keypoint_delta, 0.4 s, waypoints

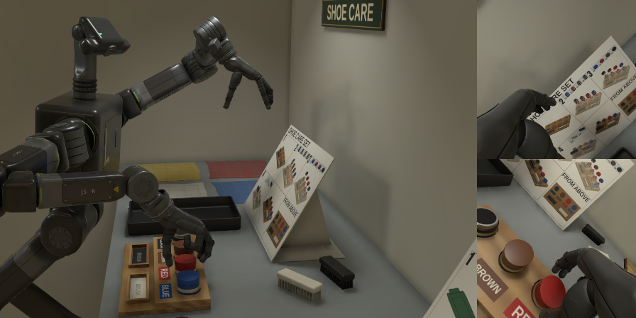R -118 542 1167, 0 100 0, 92 0 40, 60, tips 15 8 124, 24 83 125, 7 83 125, -10 42 59, -22 41 53. L 26 248 1541, 0 100 0, -100 0 2, 96, tips 15 12 123, 21 -106 124, 4 -106 125, -13 -107 122, -28 -104 102. Base. Camera 602, 0 25 97, 100 0 0

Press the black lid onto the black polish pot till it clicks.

R501500500488500497508501503t500495500i500506500m500506500r500499507l500499506 L499500500500499501500499501 B500501500
